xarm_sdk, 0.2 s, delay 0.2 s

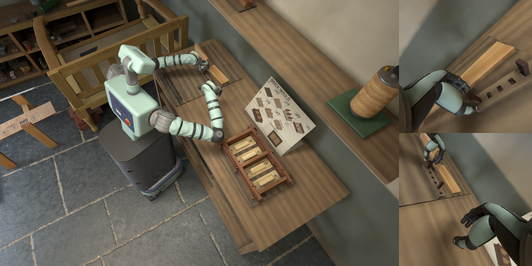R 524 -209 124, 0 0 -100, 100 9 0, 31, tips 12 17 104, 18 61 106, 3 61 105. L 675 52 67, 1 0 -100, -100 6 -1, 30, tips 12 -18 105, 18 -61 106, 3 -61 106. Base. Camera -252 -865 1388, 34 36 -87, 72 -69 0
right.set_servo_cartesian([524.4, -209.2, 124.2, 180.0, 0.3, 95.4])
right.set_gripper_position(330)
right.move_thumb(12.3, 17.1, 104.3)
right.move_index(18.2, 60.6, 105.8)
right.move_middle(3.2, 61.3, 105.5)
left.set_servo_cartesian([674.5, 52.3, 67.4, -179.7, -0.1, -93.4])
left.set_gripper_position(320)
left.move_thumb(12.4, -17.8, 104.7)
left.move_index(18.2, -60.7, 105.8)
left.move_middle(3.4, -60.7, 105.5)
base.move(0.0, 0.0, 0.0)

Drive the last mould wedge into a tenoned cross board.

right.set_servo_cartesian([524.6, -209.1, 124.0, 180.0, 0.3, 95.4])
right.set_gripper_position(335)
right.move_index(18.2, 60.7, 105.8)
right.move_middle(3.3, 60.8, 105.4)
left.set_servo_cartesian([674.7, 52.0, 67.9, -180.1, -0.2, -93.3])
left.set_gripper_position(201)
left.move_thumb(12.4, -24.8, 104.7)
left.move_index(18.2, -53.7, 105.8)
left.move_middle(3.4, -54.7, 105.5)
base.move(0.0, 0.2, 0.0)
